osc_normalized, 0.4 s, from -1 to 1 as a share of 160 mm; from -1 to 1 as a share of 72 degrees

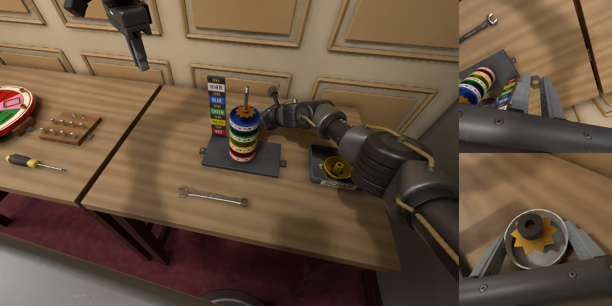R 755 101 19, 42 70 -57, 86 -52 0, 83. L 538 344 317, 0 0 -100, 59 80 0, 16. Base. Head 15 50. Camera 125 20 567, 62 16 -77, 26 -97 0

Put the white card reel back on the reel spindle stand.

[-0.012, 0.003, 0.332, 0.040, 0.005, -0.008, -0.46, 0.000, 0.000, 0.000, 0.000, 0.000, 0.000, 1.00, 0.000, 0.000, 0.000, 0.000, 0.000]
